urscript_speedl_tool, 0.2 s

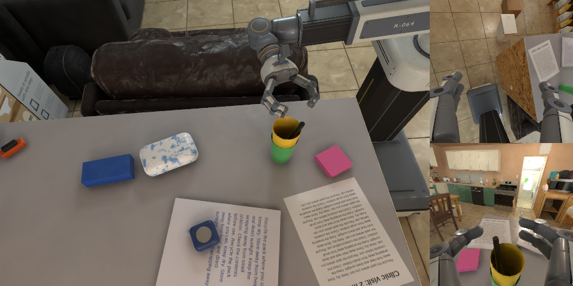R 147 549 398, 29 13 -95, -94 -11 -31, 57, tips 0 -38 136, 12 36 137, -12 36 138. L 721 459 140, -33 92 -23, -93 -28 23, 126, tips 0 75 145, 12 -74 147, -12 -74 147. Camera 777, -8 87 49, 100 9 0

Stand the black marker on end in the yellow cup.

speedl(in_tool([0.193, 0.021, -0.048, 0.00, 0.00, 0.00]), a=5) # right
rq_move(135) # right
set_thumb([0.000, 0.000, 0.000]) # right
set_index([0.000, 0.000, 0.000]) # right
set_middle([0.000, 0.000, 0.000]) # right
speedl(in_tool([0.000, 0.000, 0.000, 0.00, 0.00, 0.00]), a=5) # left
rq_move(0) # left
set_thumb([0.000, 0.000, 0.000]) # left
set_index([0.000, 0.000, 0.000]) # left
set_middle([0.000, 0.000, 0.000]) # left
